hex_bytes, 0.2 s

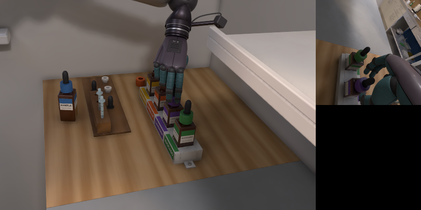R 70 408 711, 0 100 -1, -18 -1 -98, 42, tips 13 18 124, 26 75 125, 7 75 125, -10 41 60, -22 40 53. Base. Camera 534, 4 53 85, 100 -7 0

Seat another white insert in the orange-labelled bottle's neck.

7CD7CF6597F880273DA1581184B8007FC7B98038017C480180280083D8127E583A800800800
